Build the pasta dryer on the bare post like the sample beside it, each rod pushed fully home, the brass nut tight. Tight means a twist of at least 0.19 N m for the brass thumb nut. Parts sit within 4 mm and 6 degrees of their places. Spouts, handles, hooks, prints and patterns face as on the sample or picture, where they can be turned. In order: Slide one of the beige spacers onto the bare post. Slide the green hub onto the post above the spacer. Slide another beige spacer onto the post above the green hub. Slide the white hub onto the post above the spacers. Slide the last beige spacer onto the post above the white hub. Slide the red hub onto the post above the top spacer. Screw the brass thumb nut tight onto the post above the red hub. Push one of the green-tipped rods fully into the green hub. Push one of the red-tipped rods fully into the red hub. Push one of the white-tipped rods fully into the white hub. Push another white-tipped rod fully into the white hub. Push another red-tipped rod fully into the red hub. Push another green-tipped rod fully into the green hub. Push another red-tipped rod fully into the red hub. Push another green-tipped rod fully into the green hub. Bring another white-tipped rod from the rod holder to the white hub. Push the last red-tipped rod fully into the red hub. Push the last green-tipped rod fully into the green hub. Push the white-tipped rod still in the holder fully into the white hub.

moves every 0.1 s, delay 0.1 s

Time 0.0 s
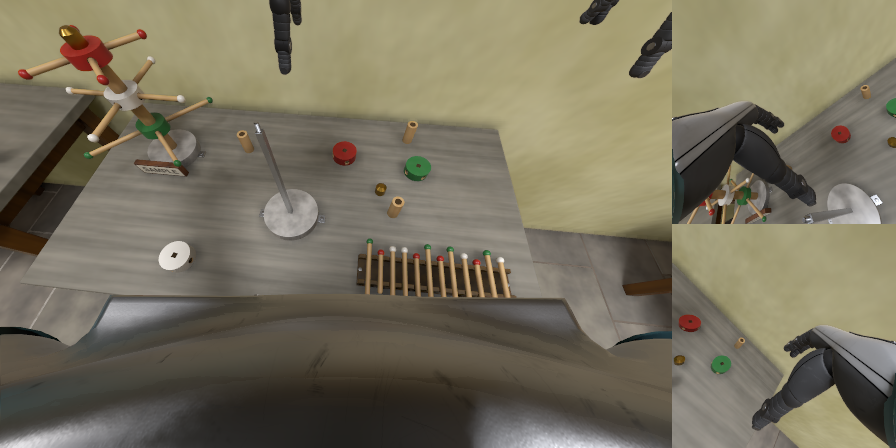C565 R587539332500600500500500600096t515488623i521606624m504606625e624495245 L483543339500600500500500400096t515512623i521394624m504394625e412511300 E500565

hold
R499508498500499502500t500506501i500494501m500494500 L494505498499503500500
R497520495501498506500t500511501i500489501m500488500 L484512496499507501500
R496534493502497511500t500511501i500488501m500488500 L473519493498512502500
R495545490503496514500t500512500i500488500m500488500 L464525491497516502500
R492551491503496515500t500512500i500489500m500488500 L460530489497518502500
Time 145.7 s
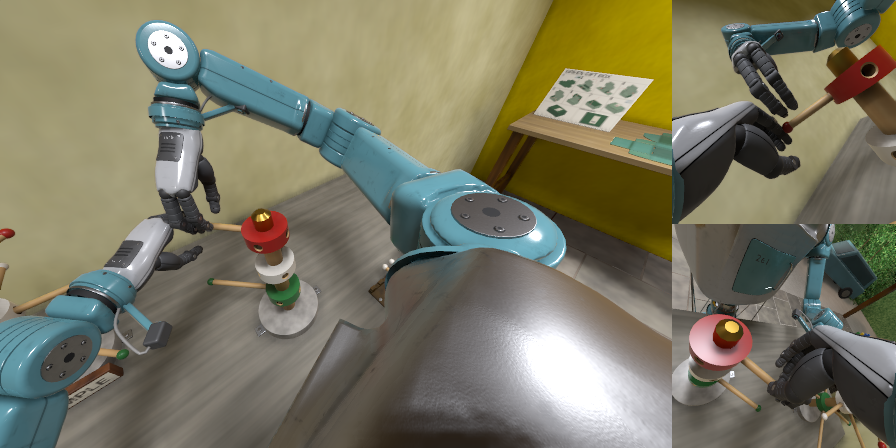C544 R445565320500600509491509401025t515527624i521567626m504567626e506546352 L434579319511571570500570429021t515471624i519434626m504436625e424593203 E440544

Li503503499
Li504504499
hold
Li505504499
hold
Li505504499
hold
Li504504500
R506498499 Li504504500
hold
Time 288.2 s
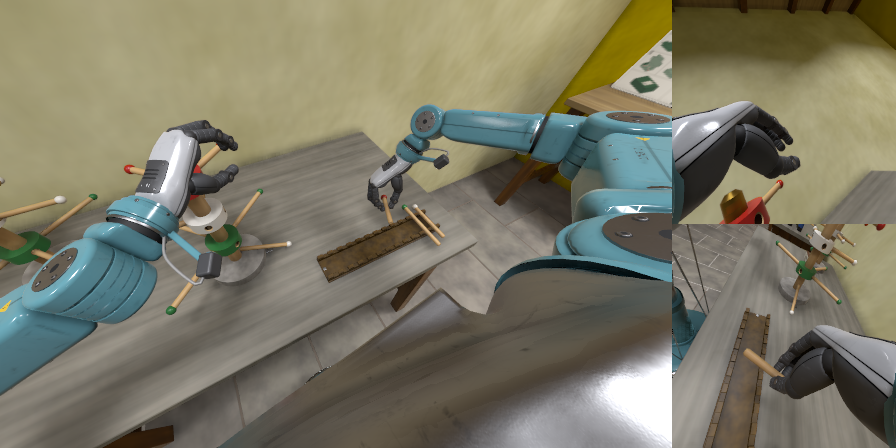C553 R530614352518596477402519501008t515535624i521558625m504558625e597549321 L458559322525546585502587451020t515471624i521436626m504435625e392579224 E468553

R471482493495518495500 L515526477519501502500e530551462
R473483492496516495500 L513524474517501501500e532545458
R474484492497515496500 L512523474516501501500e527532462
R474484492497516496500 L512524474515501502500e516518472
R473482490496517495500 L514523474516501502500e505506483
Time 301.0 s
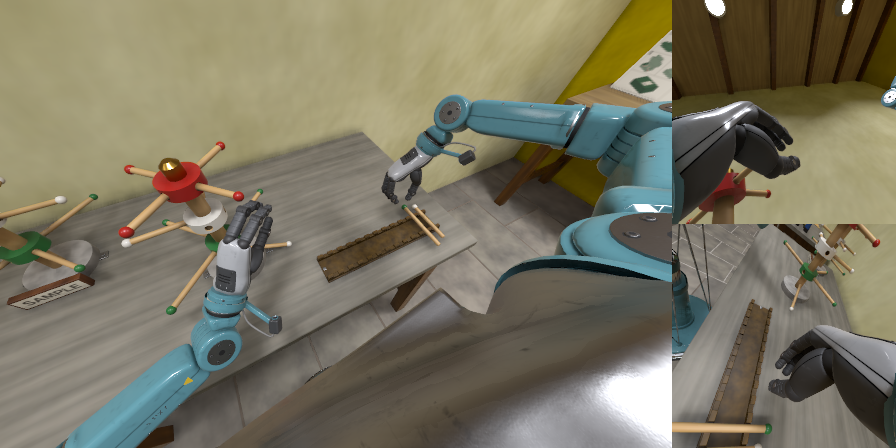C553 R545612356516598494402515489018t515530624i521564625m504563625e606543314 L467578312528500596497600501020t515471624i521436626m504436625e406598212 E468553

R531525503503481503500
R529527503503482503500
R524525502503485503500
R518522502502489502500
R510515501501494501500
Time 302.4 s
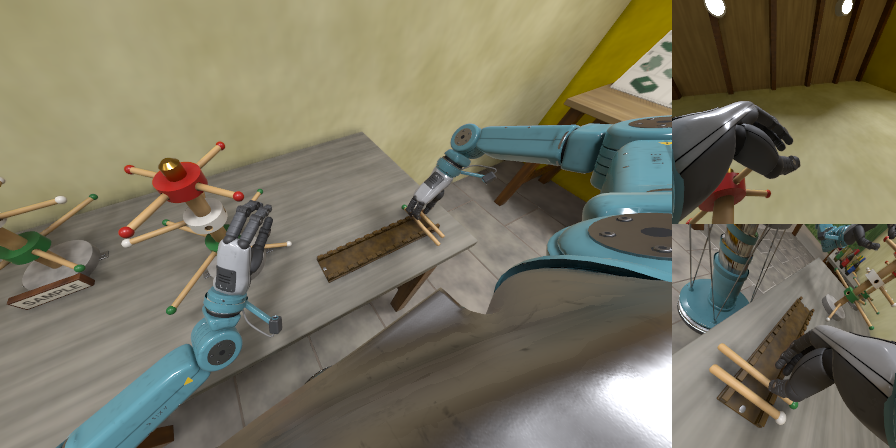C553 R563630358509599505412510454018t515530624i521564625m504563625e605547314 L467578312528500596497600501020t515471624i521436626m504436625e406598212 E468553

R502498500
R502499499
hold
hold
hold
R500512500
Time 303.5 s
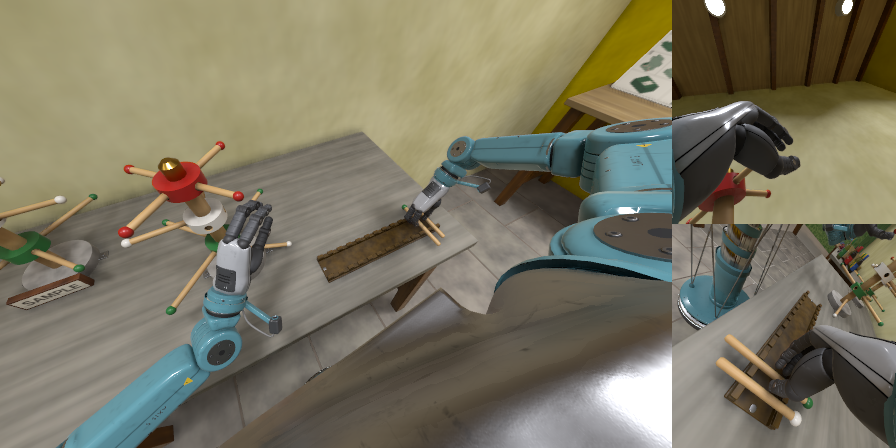C553 R564639358509599504412510454018t515530624i521564625m504563625e602550316 L467578312528500596497600501020t515471624i521436626m504436625e406598212 E468553

hold
hold
hold
Rt500503500i500499501m500497500 L504506498496501501500
Rt500506500i500497501m500495500 L508513495492501503500
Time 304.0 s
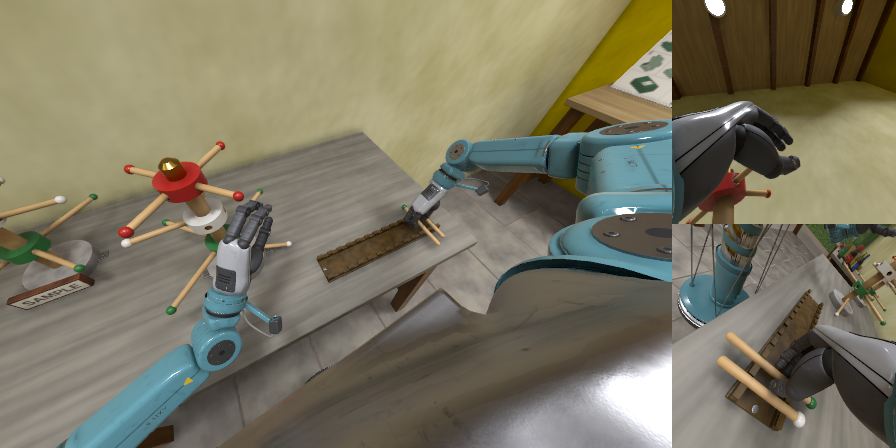C553 R564640358509599504412510454018t515530624i521564625m504563625e602551316 L467578312528500596497600501020t515471624i521436626m504436625e406598212 E468553

Ri500496500m500495500 L511522493487501504500
Rt500505500i500494500m500495500 L513528492484502504500
Rt501500500i500494500m500500499 L513537491483502504500
R500499500i500496500 L512543490483502504500
R501489500t501506498i500498498m500497499 L512544489483502504500
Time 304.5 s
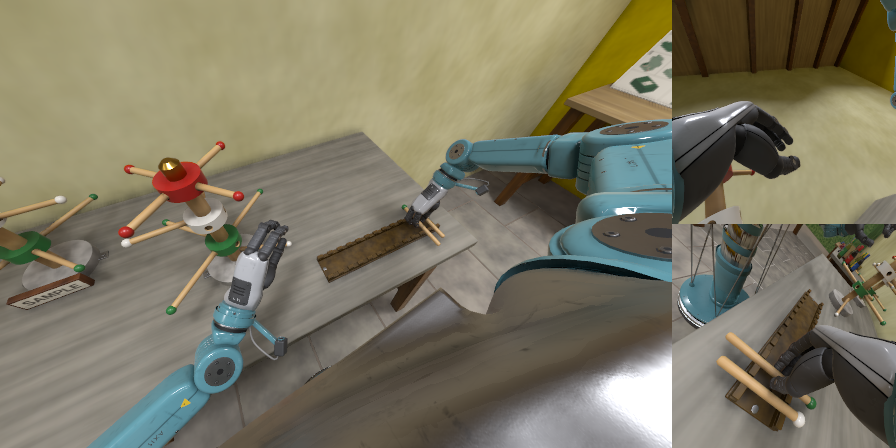C553 R564640358509599504412510454010t515534625i521559626m504559626e602550316 L473592308529525592491597477020t515471624i521436626m504436625e408601205 E468553

R500478500t501511497i500496497m500496499 L512541489483501505500
R494474500500503500500t501512496i499493497m500495499 L513533487484500506500
R486476500500507501500i500496499 L515524485484499506500
R477480501499512501500t500504499 L516517485484498507500
R472484501498516502500t499497502i500500501m500498501 L515515486485498508500
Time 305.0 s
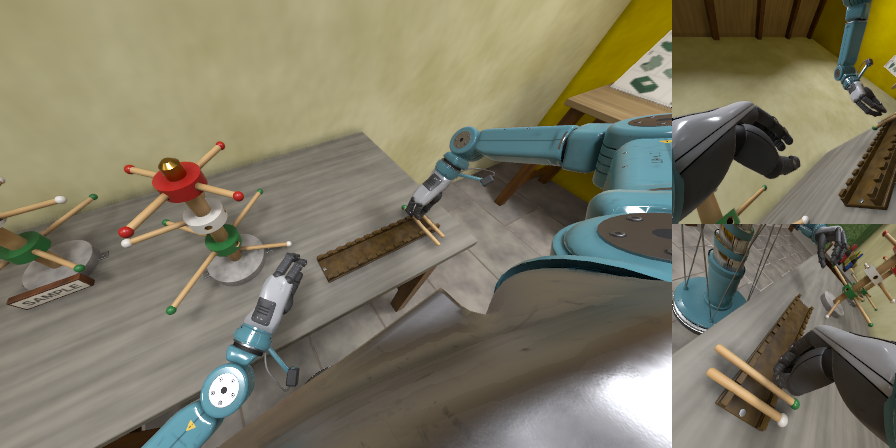C553 R561630358509600504409510459000t516544622i521554624m504555624e605546314 L480613301527554580482584449020t515471624i521436626m504436625e414605196 E468553

R468488500498518502500i500499501m500498501 L511514490487499507500
R468490500498519502500t500499502i500498501m500497501 L507511494491500504500
R468491499498519502500t500502501i500496500m500497500 L504506497495500502500
R472493499499516502500t500501500i500499500m500499500
R485496499t501507498i499495498m500497499
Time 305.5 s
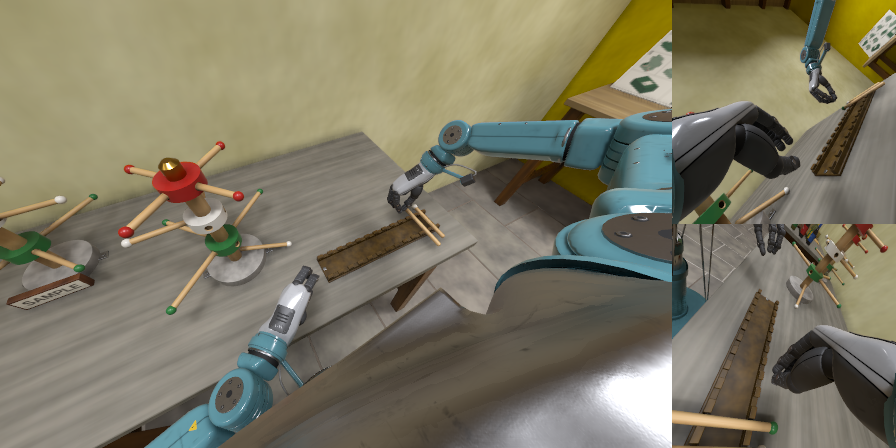C553 R545623357507600498401506490000t515541625i521553626m504551625e606545314 L485620296519571568476571434020t515471624i521436626m504436625e413604201 E468553

R496499500t501511496i499493497m501496498
R501500500500501500500i499493497
Rt501503499i500497499m500499500
hold
R500500500t500502499i500498499 L500500500
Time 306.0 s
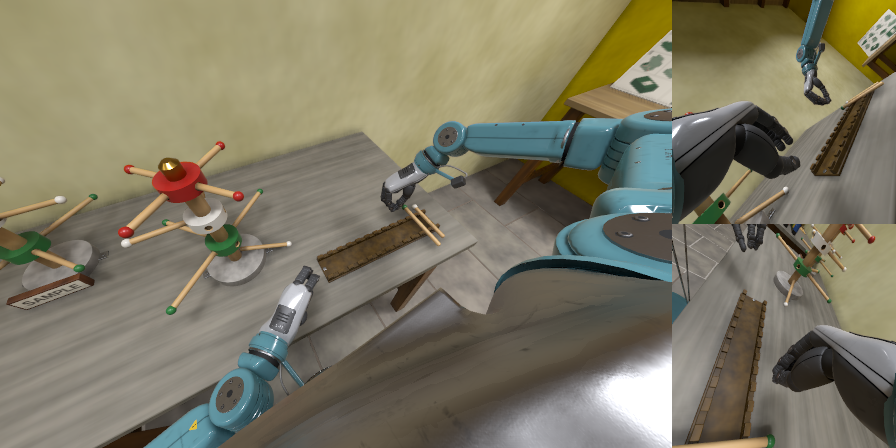C553 R541622357506600498400505498000t515543624i521552625m504550625e606545314 L485620296519571568476571433020t515471624i521436626m504436625e413604202 E468553

hold
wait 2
R504500505500496500500i500498500m501500500
R510500511501491499500t500498499i500502500m500504500
R514501516501486499500t500492500i500507500m500510500
R517501520501483499500t500489501i500510500m500511501
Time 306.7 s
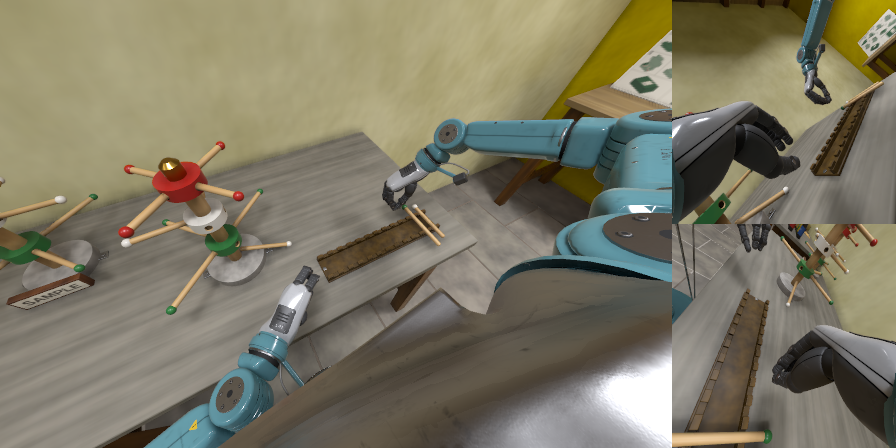C553 R543622359506600498401506491000t515542624i521553625m504550625e605545315 L485620296519571568476571433020t515471624i521436626m504436625e413604202 E468553

R519501522502482498500t500490501m500510500
R520502521502482498500
R518504519502484498500m500503500
R515508516501487498500
R510514511501491498500
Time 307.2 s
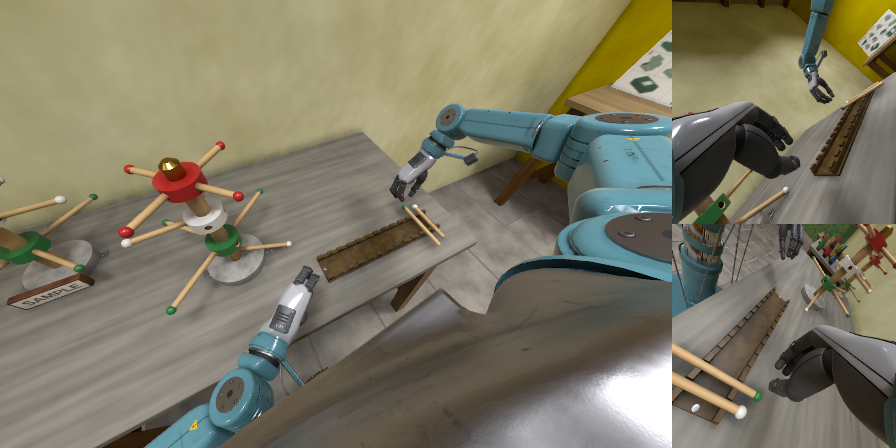C553 R553623370508600504408509461018t515531624i521563625m504563625e597550321 L485620296519571568476571433020t515471624i521436626m504436625e413604202 E468553

R505518505
R502513501
R500504500500500500500
hold
hold
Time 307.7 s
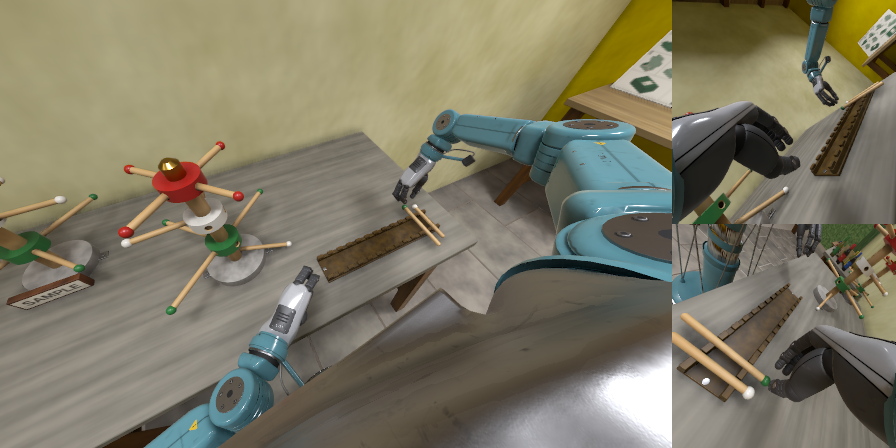C553 R555629373509599505412510454018t515530624i521563625m504564625e592554324 L485620296519571568476571433020t515471624i521436626m504436625e413604202 E468553

hold
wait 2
R505501492
R510503483
R513504476
R514504474
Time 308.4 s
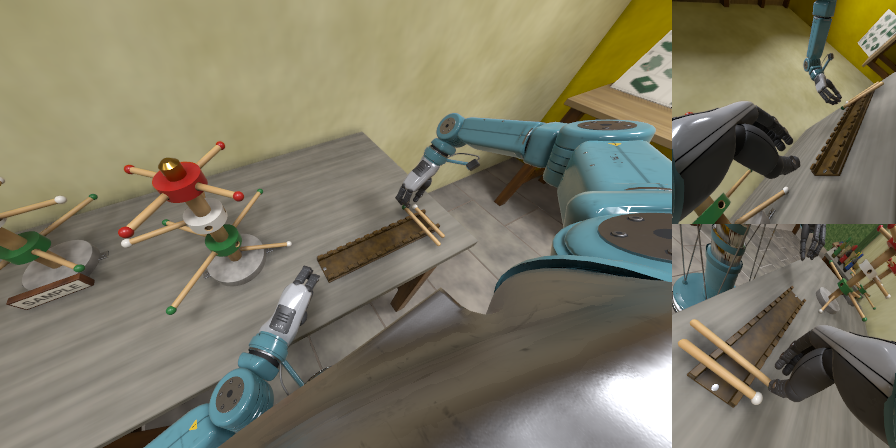C553 R558630369509599505412511454018t515530624i521563625m504564625e595553321 L485620296519571568476571433020t515471624i521436626m504436625e413604202 E468553

R513506475
R512509477
R508514485
R504517494
R500517499
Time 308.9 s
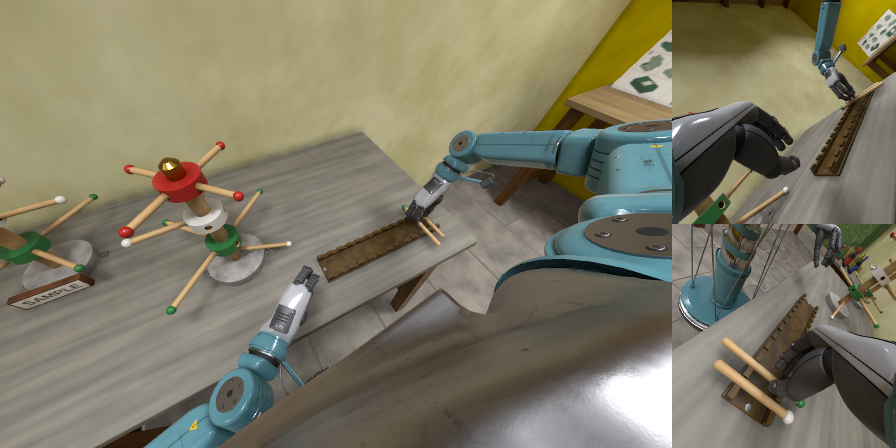C553 R564635358509599505412511454018t515530624i521563625m504564625e604549315 L485620296519571568476571433020t515471624i521436626m504436625e413604202 E468553

R500514500
R500508500
R500503500
hold
hold
Rt500505500i500495500m500495500 L492499505502501501500
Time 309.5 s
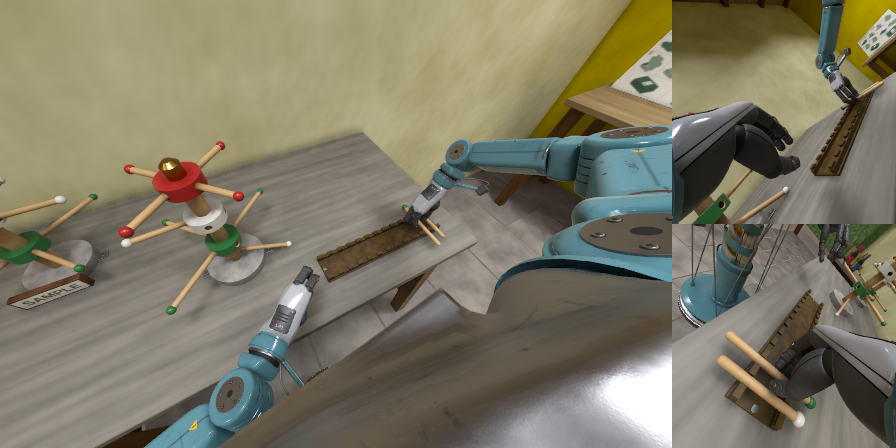C553 R564640358509599505412510454018t515530624i521563625m504564625e603552316 L485620296519571568476571433020t515471624i521436626m504436625e413604202 E468553

L485497509503501502500
R500500500t500505500i500495500m500495500 L490498507
Rt500505500i500499500 L501499503499500501500
Rt500502499i500498499m500499499 L509501496498499499500
R501498500t501506498i500495498m500498499 L511502492498499498500
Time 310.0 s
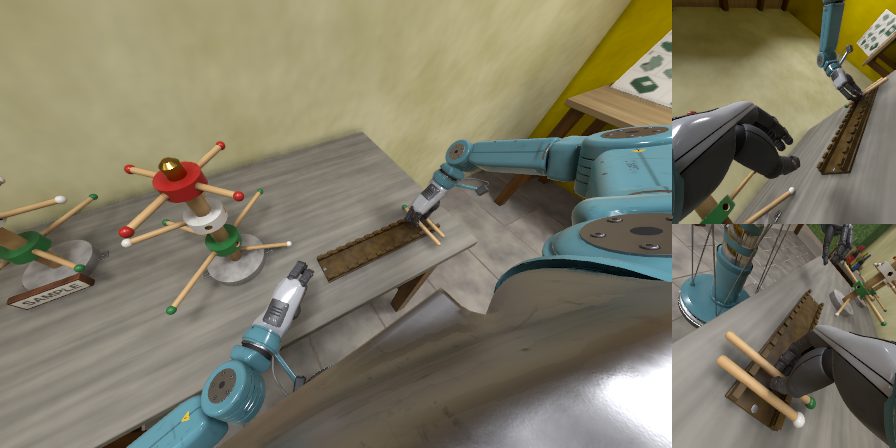C553 R564640358509599505412510454010t515535625i521559626m504559626e603552316 L482619299518570569474571435020t515471624i521436626m504436625e410602203 E468553

R500488500t501509496i500492497m500496498 L508502493
R499478500500501500500t501510497
R492477501501504500500i499493498
R484479503502508501500
R473483505502512502500
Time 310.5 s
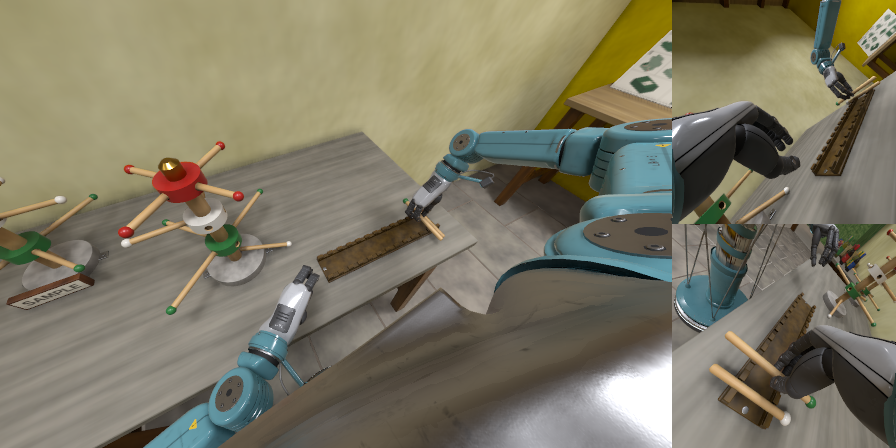C553 R562632358509599506410511458008t515536624i521558625m504559625e605548314 L485619297519571568476571433020t515471624i521436626m504436625e413604201 E468553

R467488506503516503500
R463490506503518503500
R463491505503519503500
R463492502503519503500
R464493498502519503500
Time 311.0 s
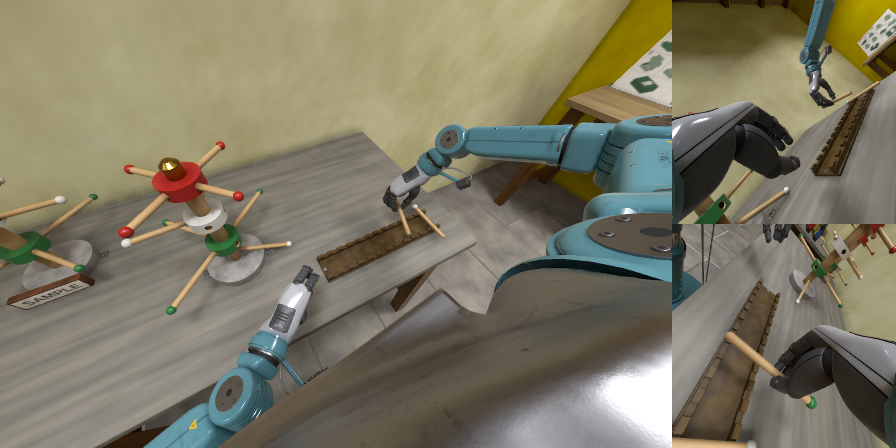C553 R543625361507599508401508488008t515536624i521558625m504559625e606547314 L485619296519571568476571433020t515471624i521436626m504436625e413604201 E468553

R465493494500519503500e497497504
R465493491499519503500
R466492488498519502500
R467494485497519502500
R467493484497519503500
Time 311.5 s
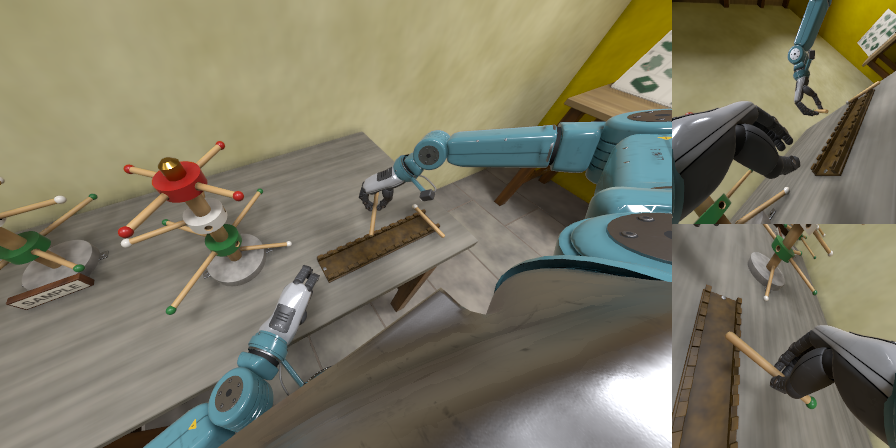C553 R525621356506600505403504522008t515536624i521558625m504559625e604546316 L485619296519571568476571433020t515471624i521436626m504436625e413604201 E468553

R468493482497519503500
R469494481496519503500
R469494481496519503500
R470494480496519502500
R471495480497519502500
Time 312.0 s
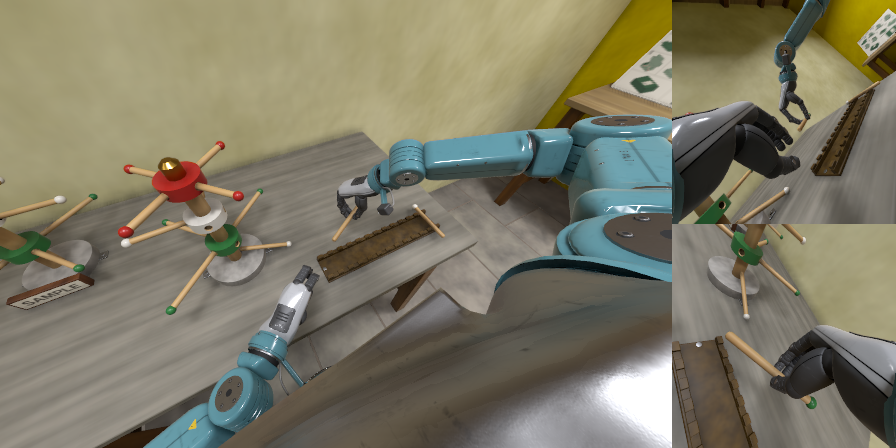C553 R507618345501600498416502554008t515536624i521558625m504559625e598550320 L485619296519571568476571433020t515471624i521436626m504436625e413604201 E468553

R472496481498519502500
R473497481499520502500
R475497481500520502500
R476498482501519501500
R477498483502519501500e460519510
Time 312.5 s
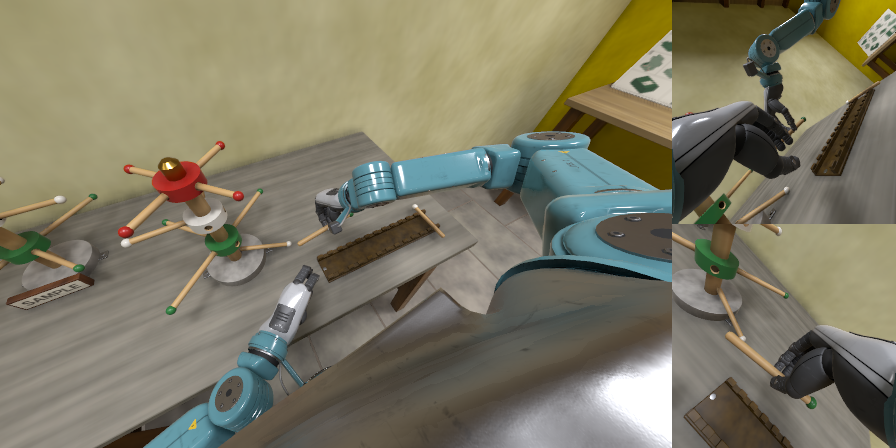C553 R493616335497600496440501580008t515536624i521558625m504559625e584560326 L485619296519571568476571433020t515471624i521436626m504436625e413604201 E468553

R478499483502519500500
R479500483503519500500
R481501484503519499500
R482502485504519499500
R483502485504518499500
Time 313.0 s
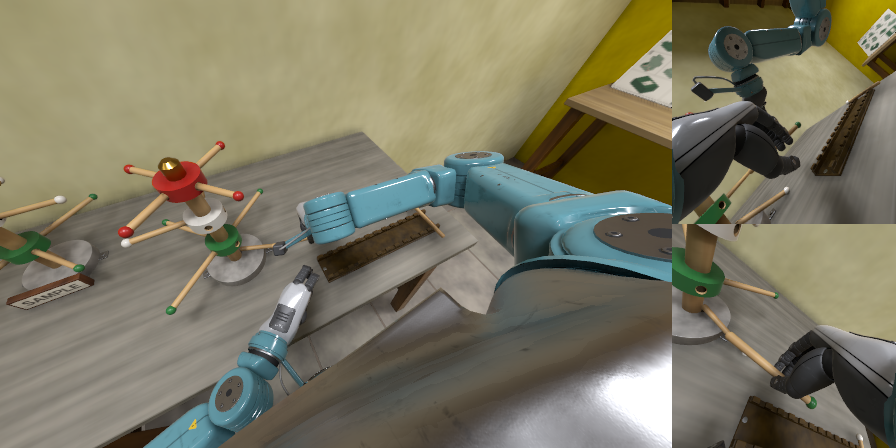C553 R481616326496600502472497596008t515536624i521558625m504559625e561571329 L485619296519571568476571433020t515471624i521436626m504436625e413604201 E468553

R483502485504518498500e452506496
R482503485504517498500e445474508
R482502487505517499500e438450513
R483501489505518499500e438449504
R482501489504519499500e442462492
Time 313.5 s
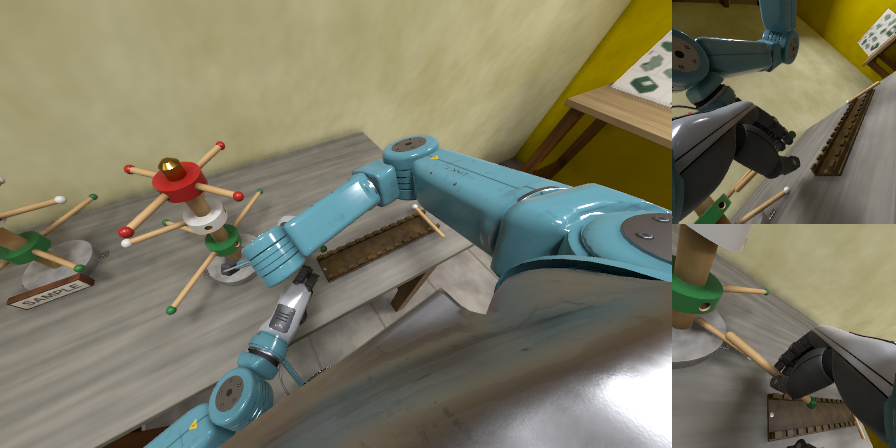C553 R472617319500599511504489599008t515536624i521558625m504559625e533565330 L485619296519571568476571433020t515471624i521436626m504436625e413604201 E468553

R481501489504518499500e450474484
R482501492503514499500e463486484
R484501495502510499500e475493486
R491501498
hold
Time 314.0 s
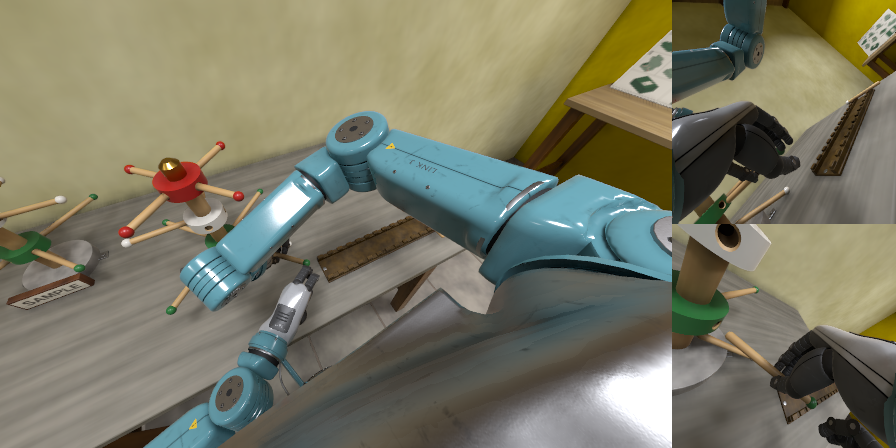C553 R463618315506598517529482594008t515536624i521558625m504559625e509553323 L485620297519571568476571433020t515471624i521436626m504436625e413604201 E468553

hold
hold
hold
hold
R496500500500500501500
R492500501501500502500 L500501501
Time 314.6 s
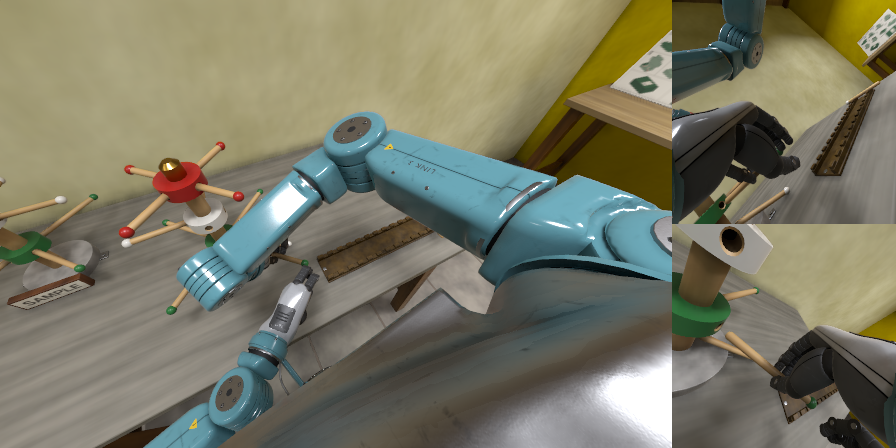C553 R463618315505598517529483594008t515536624i521558625m504559625e508553323 L485620297519571568476571433020t515471624i521436626m504436625e413604201 E468553

R491500502 L499507507
R493500502500499501500 L498512513
R496500501 L498513515e504502508
R498500501 L498511513e503502508
L495507508e500500504
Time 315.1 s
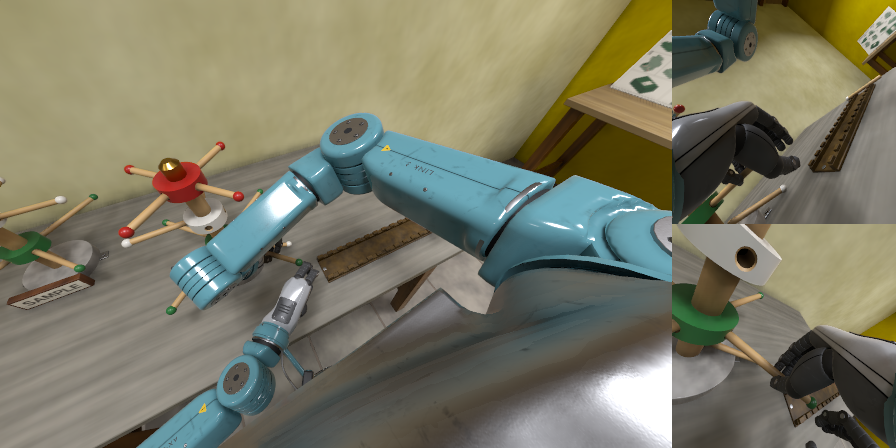C553 R459618315503598517528483594008t515536624i521558625m504559625e507553322 L484624302519571568476571433020t515471624i521436626m504436625e414605203 E468553

L493502505e497498501
L492500503e495498500
L493501502e496498500
L493501502
L492501502
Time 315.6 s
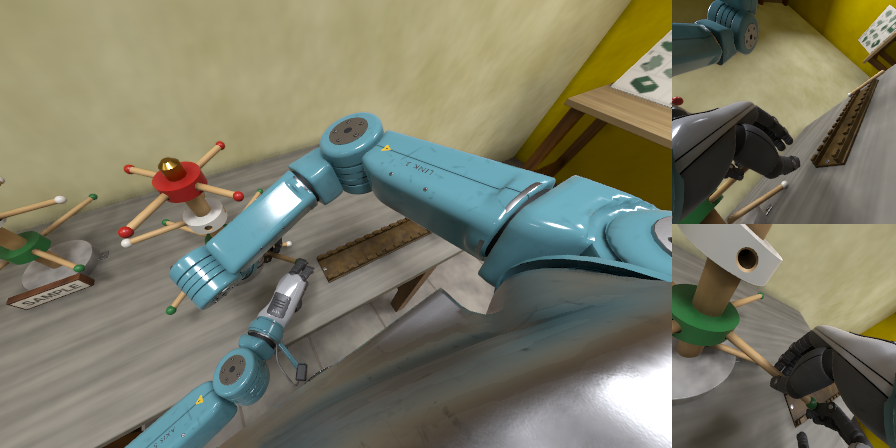C553 R459618316503598517528483594008t515536624i521558625m504559625e507553322 L481625304520571568476571434020t515471624i521436626m505436625e413604204 E468553

R499500500 L490502503
R498500501 L488502504
hold
R499500500 L491501504m497501500
Lm497502500
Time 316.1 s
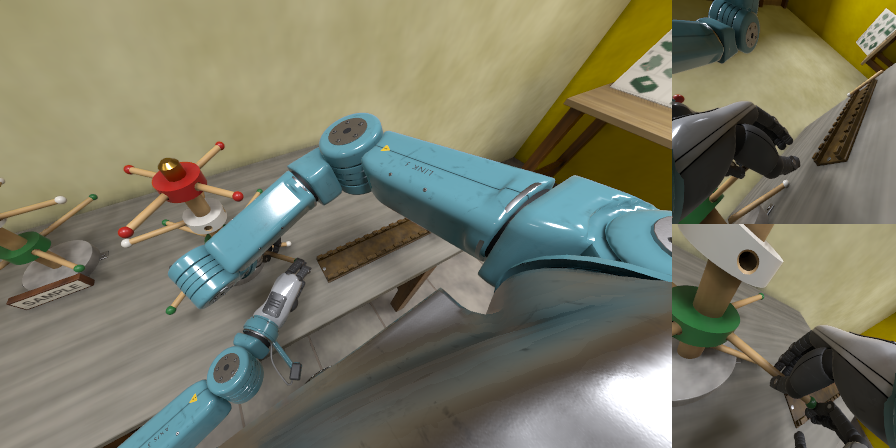C553 R459618316503598517528483594008t515536624i521558625m504559625e506553322 L479626304520571568474571434021t515471624i521436626m506434625e411603204 E468553

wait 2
Rt500505499i500496499m500498499 Lm497503500
Rt499500500i500499500m500499500
Rt500499500i500501500m500501500 L491501504
Rt500499500i500502500m500502500 Lm497502499
Rt500498500i500503500m500503500
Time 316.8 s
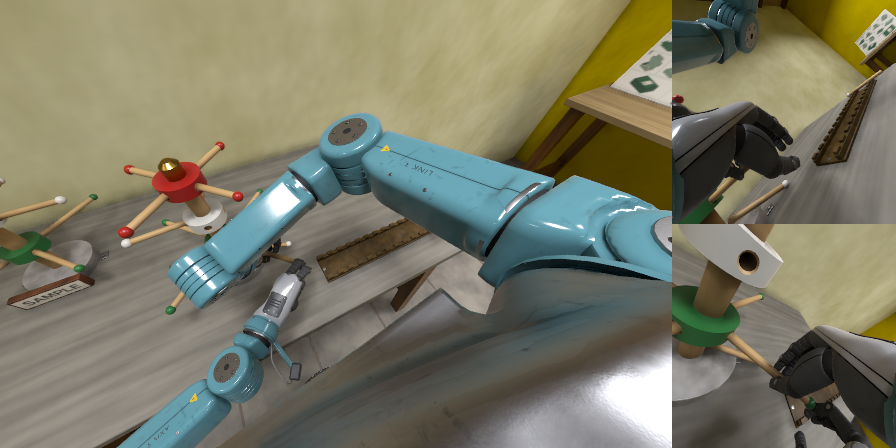C553 R458618316503598517528483594010t515534625i521559626m504559625e506553322 L480626304521571568474571434020t515471624i521436626m505436626e411603204 E468553

Rt500497500i500503500m500503500
Rt500494500i500506500m500506500
Lm499499500
Rt500496500
Lm499498500
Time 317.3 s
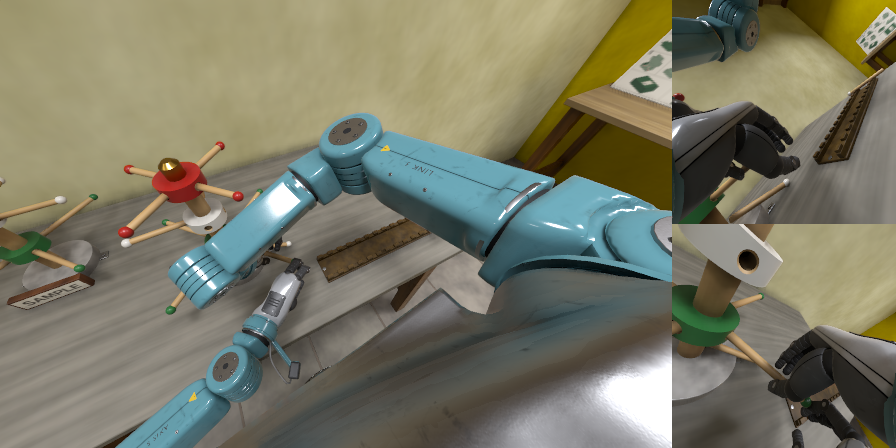C553 R459618316503598517528483594022t515529625i521565626m504566625e506553322 L479626305520571568474571434019t515471624i521436626m503438625e411603204 E468553

hold
Lm499498500
hold
R498500501 L493500503
R497496500 L490500504
R496490499e495490499 L484501505
R495486498e494483499 L480501506
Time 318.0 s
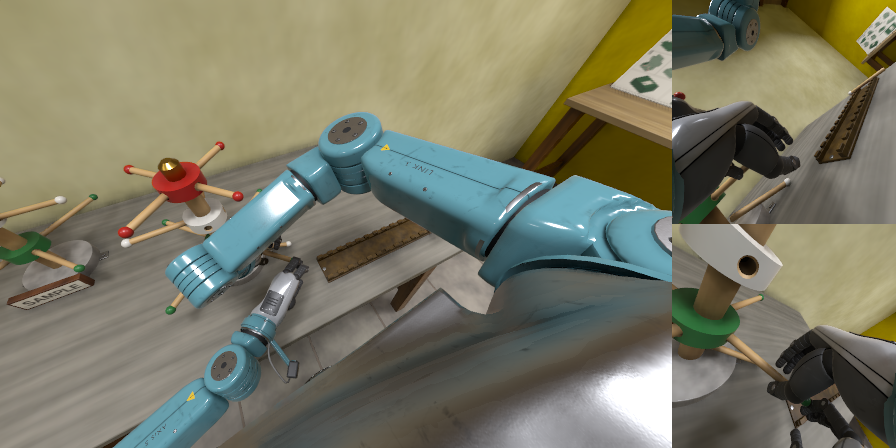C553 R458617316503598517528483594025t515527624i521567626m504567625e506553322 L477626305520571568475571434020t515471624i521436626m504435625e411603204 E468553

R495485498e494483499 L479501507
R497489499e496488499 L483501507
L485501506m498500501
hold
hold
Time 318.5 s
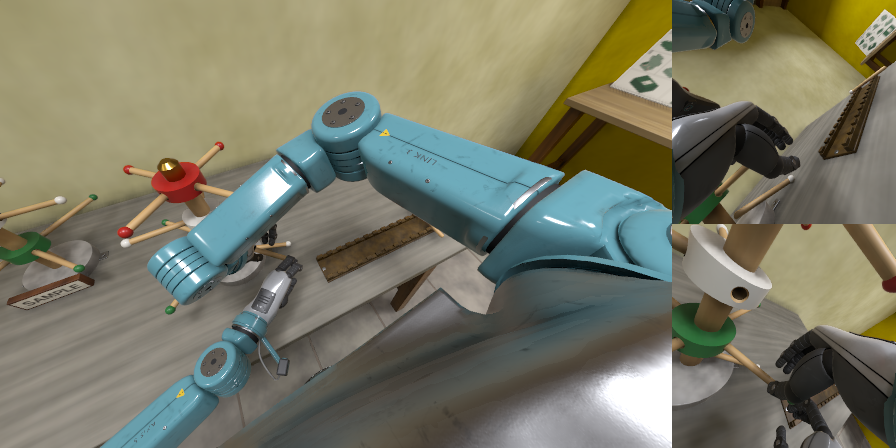C553 R457611315503598517528483594025t515527624i521567626m504567625e504546321 L474626306521571568473571435021t515471624i521436626m506434626e408601204 E468553

Lm497502500
Lm497503499
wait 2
Lm497503499
R497501501
R496501501
Lm496504499
hold
Lm496504498
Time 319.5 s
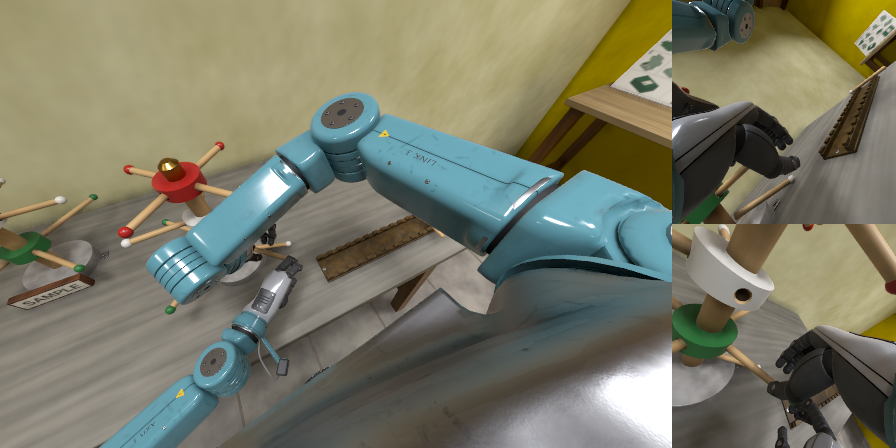C553 R456611315503598517528483594025t515527624i521567626m504567625e503546321 L474626306521570568473571435020t515471624i521436626m505435626e408601204 E468553

R500500501t500503500i500497500m500497500 L488502505
R506498504498496499500t500505499i500496499m500498499 L500500501
R514494508496492499500t501514497i500491498m500496499 L512498496m496502499
R523491511494488499500t500503499i500497499m500499499 L516496492
R530488513493484499500t501507498i500495498m500497499e541474524 L514494490m499500500
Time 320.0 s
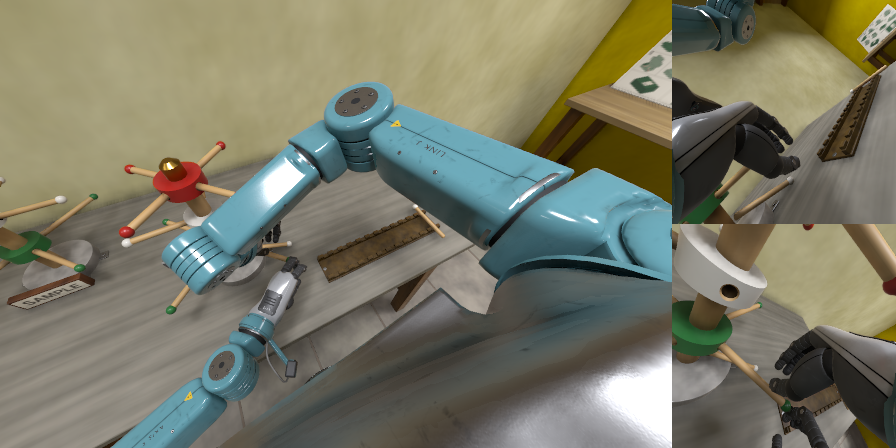C553 R461610317503599513521486597011t516536623i521560624m504564625e509544324 L478625304519571568475571434019t515471624i521436626m501438624e411602204 E468553

R533487514492483499500t499494502i500504501m500500501e546465522 L508496494m502498501
R533487514492483498500e550471518 L502498498
R533487514492483498500e556479515 L500500500m502498501
R533487514492483498500e563488512 Lm502499501
R533488515492483498500
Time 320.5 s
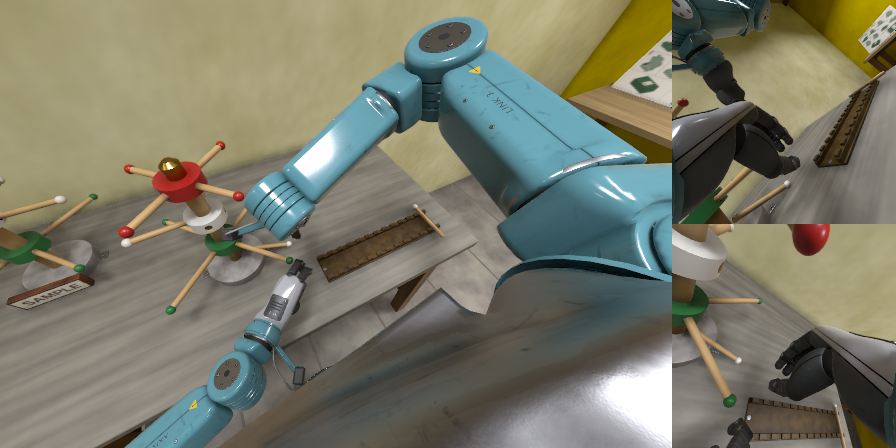C553 R480602325503600499485502599018t515531625i521563625m504563625e541529337 L481624302519571568476571433020t515471624i521436626m503436625e412603203 E468553

R532489515493483498500
R531491516493482498500
R531492517494482498500
R531494517494482499500
R531495518495481499500
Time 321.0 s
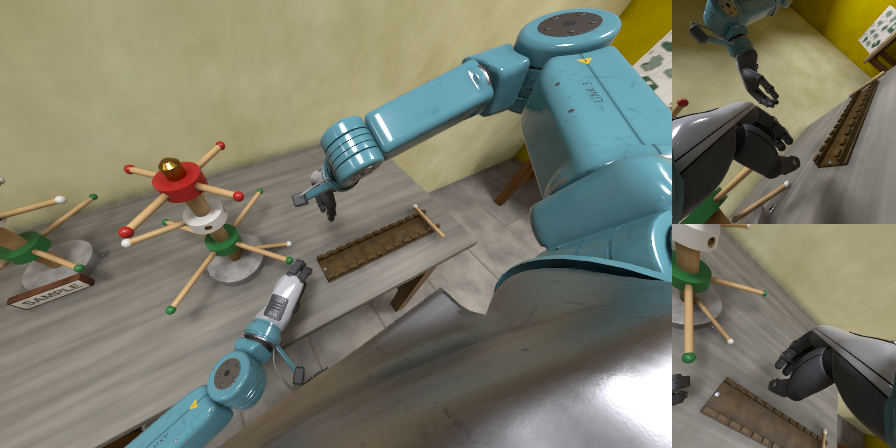C553 R496597332508599490457513589018t515531625i521563625m504563625e568528335 L481624302519571568476571433020t515471624i521436626m504436626e412603203 E468553

R530497519496481498500
R529498519497481498500e538503481
R528499519497481498500
R528500520498481499500
R528502520499481499500
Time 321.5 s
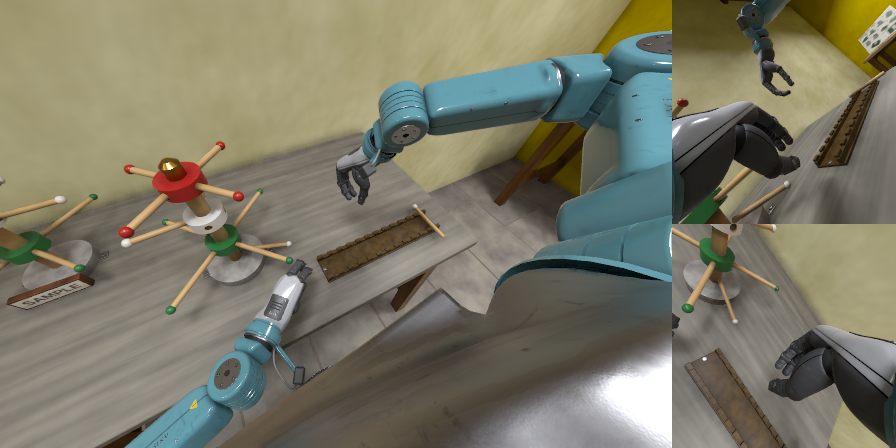C553 R512596343515598487430520568018t515531625i521563625m504563625e592530325 L481624302519571568476571433020t515471624i521436626m504436626e412603203 E468553

R528504519499481499500
R528506518499480499500
R529508517499480499500
R530509515500481500500
R530510514500481501500
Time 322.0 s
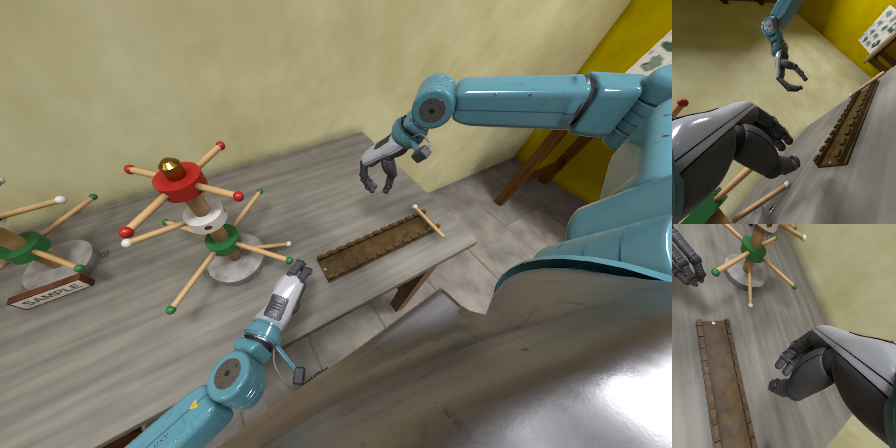C553 R527599353519598491410521539018t515531625i521563625m504563625e602535318 L481624302519571568476571433020t515471624i521436626m504436626e412603203 E468553

R530513512500480501500
R531515510500480501500
R532517508500480501500
R532519506500481502500
R533521505500481502500
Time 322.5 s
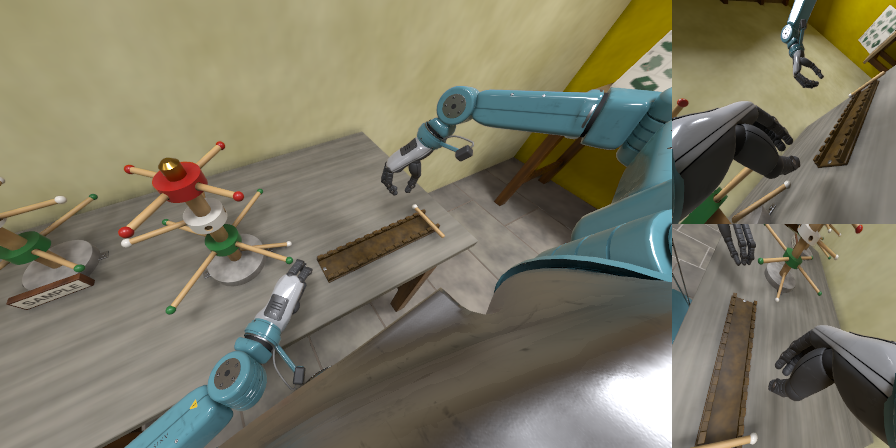C553 R544607359519598497402519505018t515531625i521563625m504563625e607538313 L481624302519571568476571433020t515471624i521436626m504436626e412603203 E468553

R533523504501481503500
R533524503501480503500
R533525502500480503500
R532526502500481503500
R531527502500483502500
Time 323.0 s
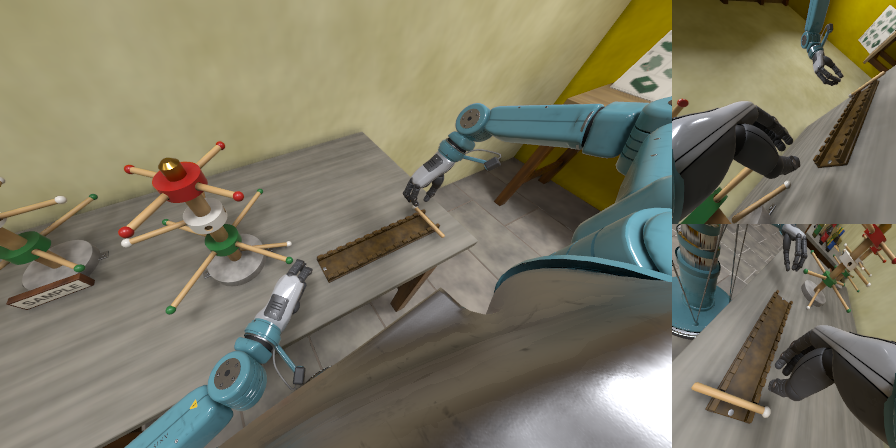C553 R561620361512599503405513470018t515531625i521563625m504563625e607540313 L481624302519571568476571433020t515471624i521436626m504436626e412603203 E468553

R524524502500487501500
R515520501501491501500
R507511500501495501500
R503504500
hold
